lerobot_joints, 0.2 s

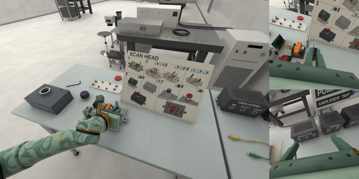R joints 77 106 -84 120 58 -46 -111, 431 -566 187, 72 -26 -65, -34 -94 0, 110. L joints 33 39 -59 133 24 -90 -95, 456 113 89, 80 -20 -57, -24 -97 0, 11. Torso joints 351. Base. Camera 143 5 532, 72 5 -69, 7 -100 0
{"right_j1.pos": 76.9, "right_j2.pos": 106.4, "right_j3.pos": -84.4, "right_j4.pos": 119.5, "right_j5.pos": 58.4, "right_j6.pos": -45.8, "right_j7.pos": -110.5, "right_grip.pos": 100, "left_j1.pos": 32.6, "left_j2.pos": 39.0, "left_j3.pos": -59.2, "left_j4.pos": 132.6, "left_j5.pos": 24.2, "left_j6.pos": -90.1, "left_j7.pos": -95.5, "left_grip.pos": 10, "t1.pos": 350.8, "forward.pos": 0.0, "left.pos": 0.0, "turn_left.pos": 0.0}

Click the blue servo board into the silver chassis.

{"right_j1.pos": 76.9, "right_j2.pos": 106.4, "right_j3.pos": -84.5, "right_j4.pos": 119.5, "right_j5.pos": 58.4, "right_j6.pos": -45.8, "right_j7.pos": -110.5, "right_grip.pos": 100, "left_j1.pos": 32.6, "left_j2.pos": 39.0, "left_j3.pos": -59.2, "left_j4.pos": 132.4, "left_j5.pos": 24.1, "left_j6.pos": -89.9, "left_j7.pos": -95.5, "left_grip.pos": 0, "t1.pos": 350.8, "forward.pos": 0.1, "left.pos": -0.2, "turn_left.pos": 0.0}
